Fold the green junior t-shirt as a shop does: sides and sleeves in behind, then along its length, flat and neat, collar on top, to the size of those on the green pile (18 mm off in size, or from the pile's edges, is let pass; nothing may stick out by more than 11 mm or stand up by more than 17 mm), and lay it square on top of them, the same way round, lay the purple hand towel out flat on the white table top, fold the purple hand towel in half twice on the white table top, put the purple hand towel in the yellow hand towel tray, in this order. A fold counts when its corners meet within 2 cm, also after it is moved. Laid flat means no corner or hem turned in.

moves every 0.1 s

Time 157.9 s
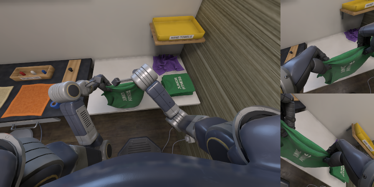C560 R498614334505600503483498599002t515535626i522553626m502551627r487548622l472549610e547622286 L460614328541591508517501401002t515465625i521448626m501448626r487453621l473451609e455629251 E494560

R520499503 L521499500
R522499503499499500500 L522499500500498500500
R523499503499498500500 L522499500499498500500
R523500503499498499500 L523499501499498500500
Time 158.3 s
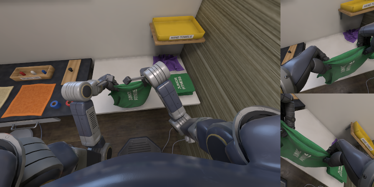C559 R508614336505600502480499598002t516535626i522553626m502551627r487548622l472549610e551624283 L470614328541591508519500402002t515465625i521448626m501448626r487453621l473451609e455629249 E494560

R523500503499498499500 L524500501
R524499503 L525500501500498499500
R525499503500498500500 L525499500500498499500
R525499503 L526499500500498500500
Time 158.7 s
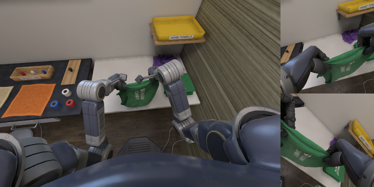C559 R519614338505600502478499597001t516535626i522553626m502551627r487548622l472549610e554625279 L481614329542590510522500402002t515465625i521448626m501448626r487453621l473451609e456629249 E494560

R525500503500498500500 L526499500500498500500
R525500503500498500500 L526500500499498500500
R525499503500498500500 L526499500500497500500
R525499503500498499500 L525500500
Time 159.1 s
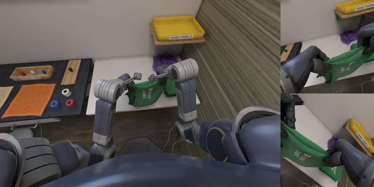C559 R530614339505600502475499597001t516535626i522553626m502551627r487548622l472549610e556626276 L492614330541591511526500403002t514465625i521448626m501448626r487453621l473451609e459628251 E494560

R525499502500498499500 L525499499500498500500
R524499502500498500500 L524499499500498499500
R523500503500498500500 L524500499500498499500
R522500503500498500500 L524500500500498500500
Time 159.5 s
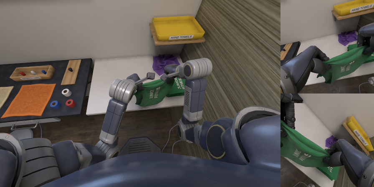C559 R540614341505600502471499596001t516535626i522553626m502551627r487548622l472549610e558626274 L503614330541591512528500404002t514465625i521448626m501448626r487453621l473451609e463627253 E494560

R521499502500498500500 L522499500500498500500e515496503
R521499502500498500500 L521499499500498500500e514496502
R520499502500498499500 L521499498500498500500
R518499501500498499500 L519499499500498500500
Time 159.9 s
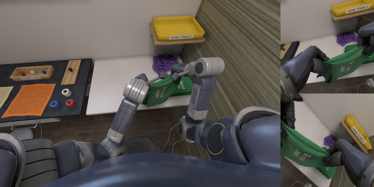C559 R550614342505600502468499595001t516535626i522553626m502551627r487548622l472549610e560626274 L513614330540591513531500405002t514465625i521448626m501448626r487453621l473451609e468625254 E494560

R517499501499498500500 L517499499500498499500
R516499501 L516500499500498499500
R514499501500498500500 L515499499500498500500
R512500501 L513499499
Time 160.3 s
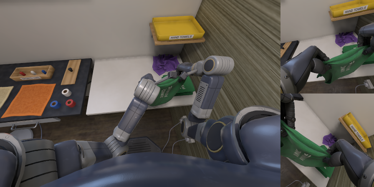C560 R557614343504600502466500594001t516535626i522553626m502551627r487548622l472549610e562625275 L520614330540591514534500406002t514465625i521448626m501448626r487453621l473451609e472624255 E494560

R511499500 L512499498500499500500
R510499500500499500500 L510500498
R508499500e506498500 L508499499500499499500
Re505499500 L505499499500499499500
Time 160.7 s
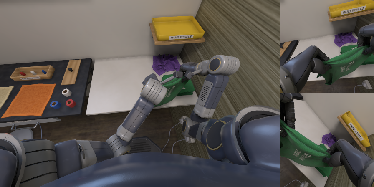C560 R561615344504600502465500594001t516535626i522553626m502551627r487548622l472549610e564625276 L525614330540590515535500406002t514465625i521448626m501448626r487453621l473451609e475623256 E494560

R500499499
hold
hold
hold
hold
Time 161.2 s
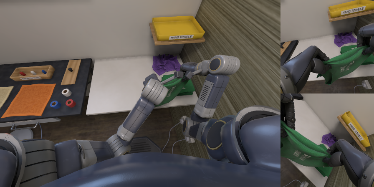C559 R561614344504600502465500594001t516535626i522553626m502551627r487548622l472549610e565625276 L525614330540590515536500407002t514465625i521448626m501448626r487453621l473451609e475623256 E494560

R498499498 L498499499
L497499499
R498499499
hold
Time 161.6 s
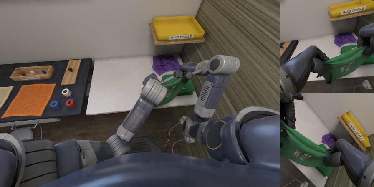C559 R561614344504600502465500594001t516535626i522553626m502551627r487548622l472549610e564625276 L524614330540590515536500407002t514465625i521448626m501448626r487453621l473451609e475623256 E494560

hold
hold
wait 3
R495498500 L495499500
R491497501 L491498502500501500500
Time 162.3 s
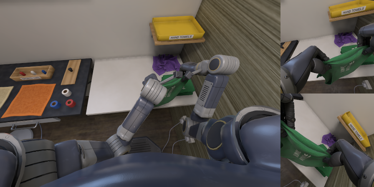C559 R560614344504600502465500594001t516535626i522553626m502551627r487548622l472549610e564625276 L524614330540591515535500407002t514465625i521448626m501448626r487453621l473451609e474623256 E494560

R488497502501501500500 L488497504
R486497503501502500500 L486496505501501500500
R485496503 L484496506501502500500
R484495504501502500500 L482496507501502500500
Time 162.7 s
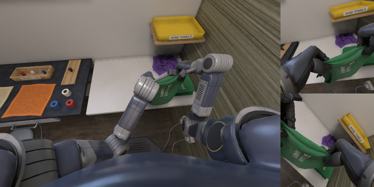C559 R555613346504600503467499594001t516535626i522553626m502551627r487548622l472549610e563624277 L518613333540590515533501406002t514465625i521448626m501448626r487453621l473451609e473623256 E494560

R483495505501503500500 L480496508501502501500
R481495506501502500500 L480495509501503501500
R480495506501502500500 L479495510501503500500
R479495506501503501500 L478495510501502500500
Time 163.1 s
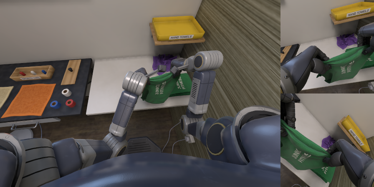C560 R547611349504600504470497595001t516535626i522553626m502551627r487548622l472549610e562623280 L510611337540591514529502404002t514465625i521448626m501448626r487453621l473451609e471624258 E494560

R478496507501503501500 L477495511501502500500
R477496508502503500500 L476496512502503500500
R477496508502503500500 L476496513502503500500
R477496508502503501500 L476496513502503501500
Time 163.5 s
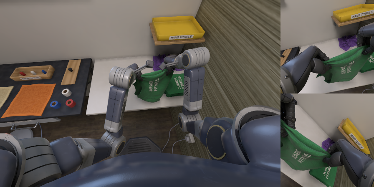C560 R537610353504600506475495597001t516535626i522553626m502551627r487548622l472549610e560622284 L500610343540590515525504403002t514465625i521448626m501448626r487453621l473451609e469624261 E494560

R477496509502503501500 L476496513502503501500
R477496510502503500500 L476497513502503500500
R477497509502503500500 L476497514502503500500
R478497509502503500500 L477497514502503500500
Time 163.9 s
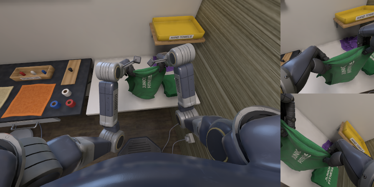C560 R527608358504600509479492598001t516535626i522553626m502551627r487548622l472549610e557620288 L489608350540590515520507402002t514465625i521448626m501448626r487453621l473451609e468623265 E494560

R480497509502503501500 L478497513502503500500
R480497509502503501500 L480497513502503500500
R481497509502503500500 L481497513502502500500
R482498508502503500500 L482498512502502501500e500494512
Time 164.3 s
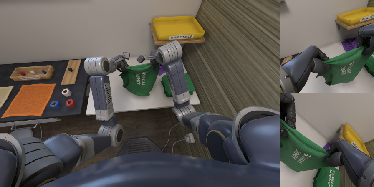C560 R519607362503599511484490598001t516536626i522553626m502551627r487548622l472549610e554618293 L480607356541590516516510402002t515465625i521448626m501448626r487453621l473451609e467621269 E494560

R484498508502503500500 L483498511501503501500e501495511
R486498507502502500500 L484498511501502500500
R487498506502502501500 L486498510502502500500
R488499506501502501500 L488499508502502500500
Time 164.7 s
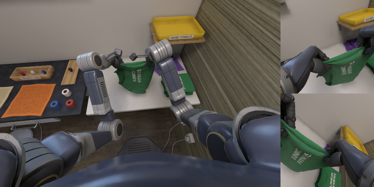C560 R512607366503599514488487598001t516536626i522553626m502551627r487548622l472549610e551616295 L474607362541590516512512401002t515465625i521448626m501448626r487453621l473451609e466620274 E494560

R490499505501502500500 L490499506
R492498504 L492499505501501500500
R495499501 L496499503
hold
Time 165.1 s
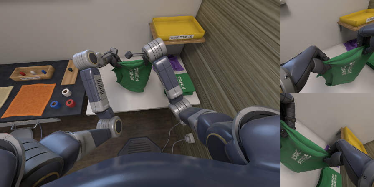C560 R509607368504599514490486598001t516536626i522553626m502551627r487548622l472549610e549615297 L470607364541590517510514401002t515465625i521448626m501448626r487453621l473451609e465619276 E494560

hold
L500499498
hold
hold
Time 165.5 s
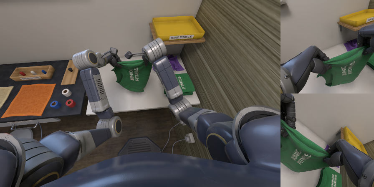C560 R509607368504599514490486598001t516536626i522553626m502551627r487548622l472549610e549615297 L470607364541590517510514401002t515465625i521448626m501448626r487453621l473451609e465619276 E494560

hold
R501499499 L501500499
hold
hold
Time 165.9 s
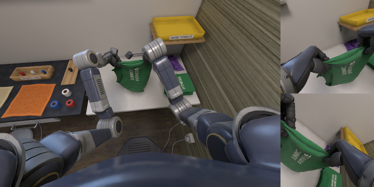C560 R509607368504599514490486598001t516536626i522553626m502551627r487548622l472549610e550615297 L470607364541590517510514401002t515465625i521448626m501448626r487453621l473451609e465619276 E494560

hold
R500500499
hold
hold
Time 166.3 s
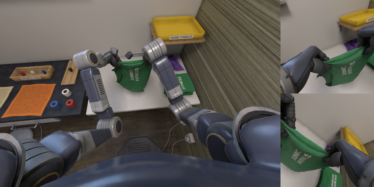C560 R509607368504599514490486598001t516536626i522553626m502551627r487548622l472549610e550615297 L470607364541590517510514401002t515465625i521448626m501448626r487453621l473451609e465619276 E494560

hold
hold
hold
R499493499501500500500 L499493499501500500500
R499488500502500500500 L499488499502500500500
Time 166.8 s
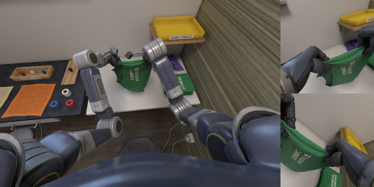C560 R509606368504599515490486598001t516536626i522553626m502551627r487548622l472549610e549615297 L470606364541590517510514402002t515465625i521448626m501448626r487453621l473451609e465618276 E494560

R498484500503500500500 L498484500503500500500
R497482501504500501500 L497482501503500501500
R495481502504500501500i496471485 L495481502504500501500
R494481503504500500500e498490512 L494480503504500500500
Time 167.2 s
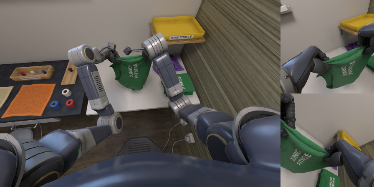C560 R507599370503598520490480597001t516536626i522553627m502551627r487548622l472549610e548612301 L469599366540589522510519402002t515465625i521448626m501448626r487453621l473451609e466616280 E494560

R493481504504500500500 L493481504504500500500
R492482505504500500500 L492482505504500500500
R490485505504500501500 L491486506504500500500
R489488506504500501500 L489488507504500501500
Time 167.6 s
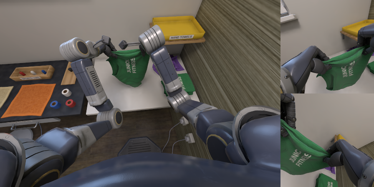C560 R504591372502597526490475596001t515536626i522553627m502551627r487548622l472549610e546608305 L465591368540588527510525404002t515465625i521448626m501448626r487453621l473451609e465613285 E494560

R486490509503500500500 L485491509503500501500
R482492511503500500500 L482491511503500500500
R479493513503500501500 L479493513503500500500
R476494514503500501500 L477493514503500500500
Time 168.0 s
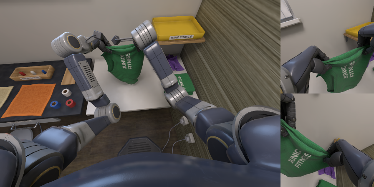C560 R496588378502595530490470595001t515536626i522553627m502551627r487548622l472549610e542604309 L458588374539587531510529405002t515465625i521448626m501448626r487453621l473451609e463610290 E494560

R475494515503501500500 L475494515503500500500
R475495516503500500500 L474495516503500500500
R476496516503500500500 L476497515503500500500e492489513
R477498515502500501500 L477498515
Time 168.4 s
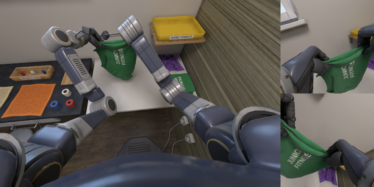C560 R485586386502594534490467594001t515536626i522554627m502551627r487548622l472549610e537598312 L447586381539585534510533406002t515465625i521448626m501448626r487453621l473451609e459606295 E494560

R479498514502500501500 L479498514502500501500
R481499513502500501500 L480499513502500501500
R482500512502500500500 L482500512502499500500
R483500511502500500500 L483500511
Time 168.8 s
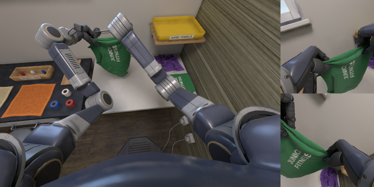C560 R476586392502593536491465593001t515536625i522554627m502551627r487548622l472549610e531593314 L438586388539585536509535407002t515465625i521448626m501448626r487453621l473451609e454602299 E494560

R484500510 L484500511501500500500
R486500510502500501500 L486500510501500500500
R487500509 L487500509
R489501507 L489501507501500500500
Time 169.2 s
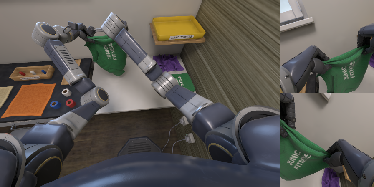C560 R469586397501593537491463592001t515536625i522554627m502551627r487548622l472549610e527589314 L431586393539584537510536407002t515465625i521448626m501448626r487453621l473451609e450599302 E494560

R491500506 L491500506
R493500505 L492500505501499501500
R497500502
hold
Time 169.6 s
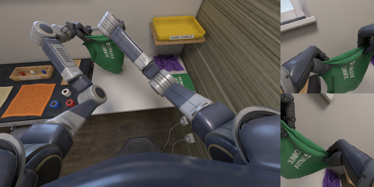C560 R466587400501593538491463592001t515536625i522554627m502551627r487548622l472549610e524586315 L427587396539584538510537408002t515465625i521448626m501448626r487453621l473451609e448597303 E494560

hold
hold
L501499499
hold
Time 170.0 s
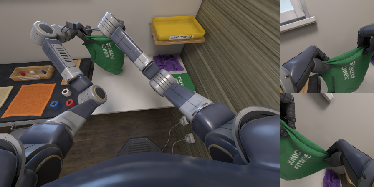C560 R466587400501593538491463592001t515536625i522554627m502551627r487548622l472549610e524587315 L427587396538584538510537408002t515465625i521448626m501448626r487453621l473451609e448598303 E494560

R502499499
hold
hold
hold
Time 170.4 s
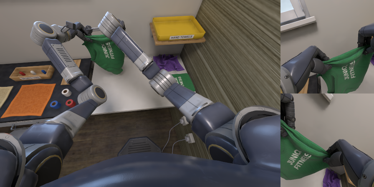C560 R466587400501593538491463592001t515536625i522554627m502551627r487548622l472549610e524587315 L427587396538584538510537408002t515465625i521448626m501448626r487453621l473451609e448598303 E494560

hold
B501501500
B507505500
B518512500
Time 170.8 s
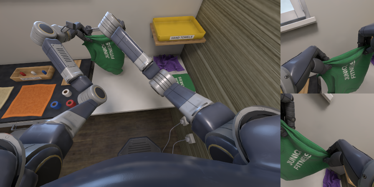C559 R466586400501592538491462592001t515536625i522554627m502551627r487548622l472549610e524587315 L427586396538584538510537408002t515465625i521448626m501448626r487453621l473451609e448598304 E494560

B530518500
B536522500
B535522500
B528519500
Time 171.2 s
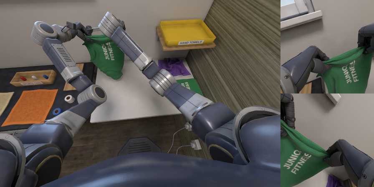C560 R466588400501593537491463593001t515536625i522554627m502551627r487548622l472549610e527586312 L427588396539584537510536407002t515465625i521448626m501448626r487453621l473451609e450597300 E494560

R503495493501500500500 B517511500
hold
hold
hold
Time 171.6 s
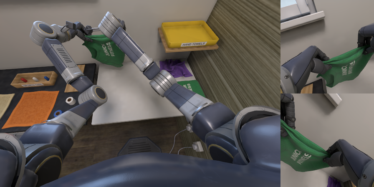C560 R466586399501592538491462592001t515536625i522554627m502551627r487548622l472549610e525587315 L428586395538584538510538408002t515465625i521448626m501448626r487453621l473451609e448598303 E494560

hold
R496503504
hold
hold
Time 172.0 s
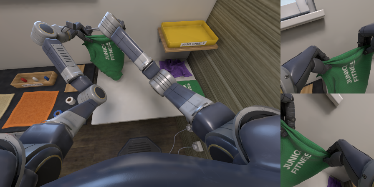C560 R466587400501593538490463592001t515536625i522554627m502551627r487548622l472549610e525587314 L427587396538584538510537408002t515465625i521448626m501448626r487453621l473451609e449597302 E494560

L502497496
hold
hold
hold
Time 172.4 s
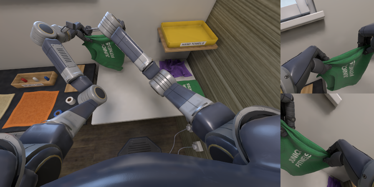C560 R466587400501593538491462592001t515536625i522554627m502551627r487548622l472549610e524587315 L427587396538584538510537408002t515465625i521448626m501448626r487453621l473451609e448598303 E494560

hold
hold
hold
L501498498
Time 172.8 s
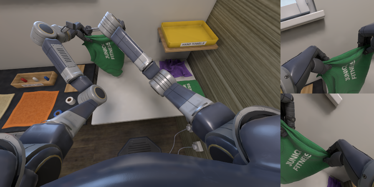C560 R466587400501593538491462592001t515536625i522554627m502551627r487548622l472549610e525587315 L427587396538584538510537408002t515465625i521448626m501448626r487453621l473451609e448598303 E494560

hold
hold
hold
hold
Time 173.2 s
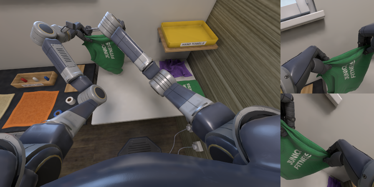C560 R466587400501593538491462592001t515536625i522554627m502551627r487548622l472549610e525587315 L427587396538584538510537408002t515465625i521448626m501448626r487453621l473451609e448598303 E494560

hold
hold
hold
hold
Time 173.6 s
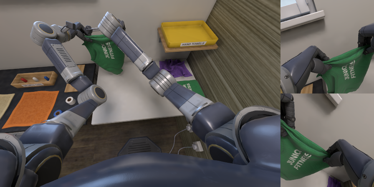C560 R466587400501593538491462592001t515536625i522554627m502551627r487548622l472549610e525587315 L427587396538584538510537408002t515465625i521448626m501448626r487453621l473451609e448597303 E494560

hold
hold
hold
hold
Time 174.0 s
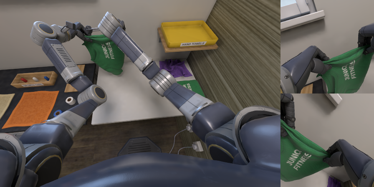C560 R466587400501593538491462592001t515536625i522554627m502551627r487548622l472549610e525587315 L427587396538584538510537408002t515465625i521448626m501448626r487453621l473451609e448598303 E494560

hold
hold
hold
R501504498 L501504498
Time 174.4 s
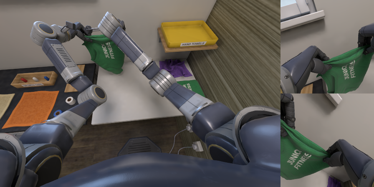C560 R466587400501593538491462592001t515536625i522554627m502551627r487548622l472549610e525587315 L427587396538584538510537408002t515465625i521448626m501448626r487453621l473451609e448598303 E494560

R501509496 L501509496
R501511496 L502511496
R501512495 L502512496
R502514494 L502514495
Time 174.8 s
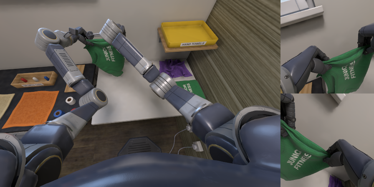C560 R466593398501593538490462592001t515536625i522554627m502551627r487548622l472549610e525590313 L427593395538584538510537408002t515465625i521448626m501448626r487453621l473451609e449601301 E494560

R502515494 L502515493
R502515493 L502515492
R502515492 L502515492
R502516490 L501516490
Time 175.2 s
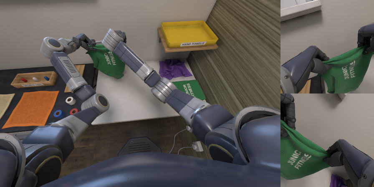C560 R466600396501593538490462592001t515536625i522554627m502551627r487548622l472549610e527595311 L428600392538584538510537408002t515465625i521447626m501448626r487453621l473451609e450605297 E494560

R503517488 L501516488
R503517487 L502517487501500500500
R502517485 L503517485
R503517482 L504517482
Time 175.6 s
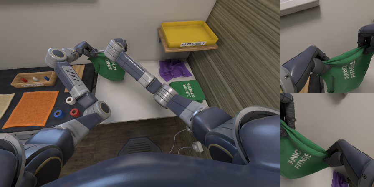C560 R467608390501592538491462592001t515536625i522554627m502551627r487548622l472549610e530601307 L428608386538584539510538408002t515465625i521447626m501448626r487453621l473451609e451612290 E494560

R503518480501500500500 L503517480
R503519479 L503518479501500500500
R503519478 L503519478
R503519477501500500500 L503519477501501500500
